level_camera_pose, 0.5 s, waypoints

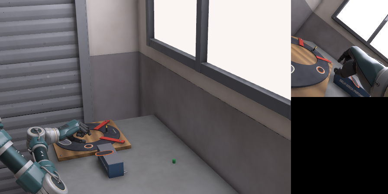R -264 694 1508, 63 67 39, 55 -74 39, 12, tips 15 27 125, 15 64 125, 7 44 74, -10 40 66, -21 39 59. Base. Camera 783, -1 33 94, 100 2 0
R434673627563567539555426539012t500500500i500500500m500500500r500500500l500500500 B500500500

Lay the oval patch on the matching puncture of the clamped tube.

R438671601581559498559419501011t500502500m500499499l501500499
